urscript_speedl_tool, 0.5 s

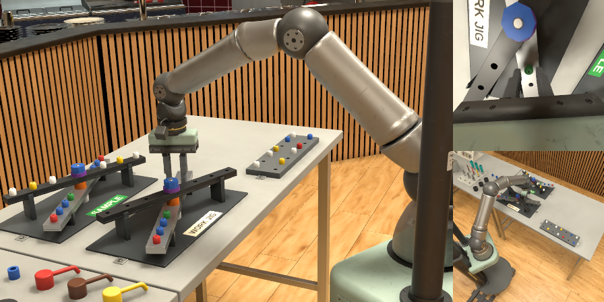R -143 549 1386, 0 100 0, -99 0 11, 25. Base. Camera 1422, -1 33 94, 100 4 0

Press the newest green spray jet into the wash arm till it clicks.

speedl(in_tool([0.000, 0.000, 0.002, 0.00, -0.02, 0.00]), a=5)
rq_move(255)
set_base([0.000, 0.000, 0.000])
